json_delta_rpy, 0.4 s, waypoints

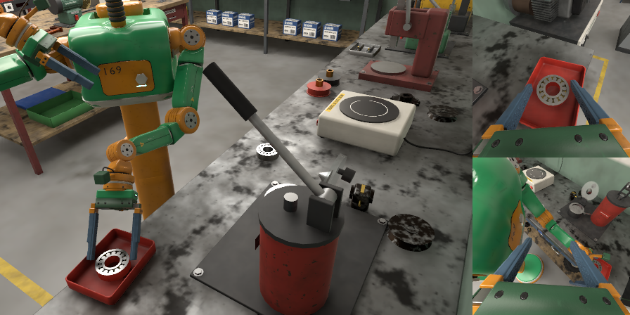R 221 -72 328, 6 75 -66, 100 -7 2, 80. L 502 -70 34, 73 -18 -66, -23 -97 2, 80. Camera 1079 91 637, -81 16 -56, 22 98 -3

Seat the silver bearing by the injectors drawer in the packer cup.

{"right": {"position": {"x": 0.0, "y": 0.1, "z": 0.0}, "rotation": {"roll": -0.1, "pitch": -0.1, "yaw": 0.0}}, "left": {"position": {"x": -19.8, "y": 53.6, "z": 26.0}, "rotation": {"roll": 0.0, "pitch": 0.1, "yaw": 11.5}}}
